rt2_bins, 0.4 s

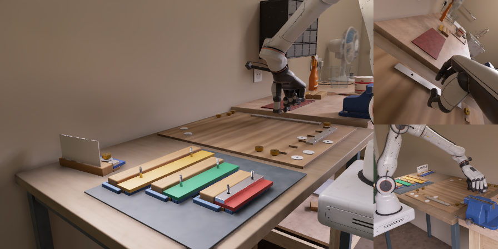R 540 -340 36, -1 0 -100, 0 -100 0, 16, tips 25 41 155, 25 93 157, 9 62 106, -14 57 94, -30 56 85. Camera -38 858 317, 67 -71 -24, -73 -68 -4

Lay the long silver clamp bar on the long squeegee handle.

0 128 128 111 128 128 128 226 128 128 128 128 128 128 128 128 128 128 128 128 128 128 128
